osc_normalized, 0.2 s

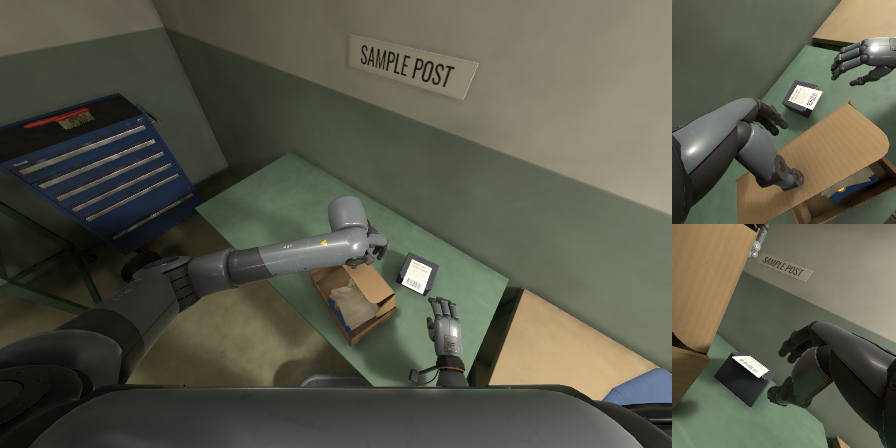R 336 -296 127, 75 -11 -65, 64 -13 76, 50, tips 17 14 124, 27 80 125, 6 80 125, -16 80 121. L 438 -87 275, -10 16 -98, -52 83 19, 69, tips 16 -3 123, 27 -89 125, 6 -89 124, -16 -88 121. Base. Head 0 52. Camera 125 0 836, 61 0 -79, 0 -100 0

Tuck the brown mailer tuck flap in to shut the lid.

[0.000, 0.000, 0.000, 0.000, 0.000, 0.000, -0.05, 0.000, 0.000, 0.000, 0.000, 0.000, 0.000, 0.000, 0.000, 0.000, 0.000, 0.000, 0.000, -0.005, 0.015, -0.025, -0.005, -0.011, -0.001, -0.42, 0.000, 0.000, 0.000, 0.000, 0.000, 0.000, 0.000, 0.000, 0.000, 0.000, 0.000, 0.000, 0.000, 0.000, 0.000, 0.000, 0.000]
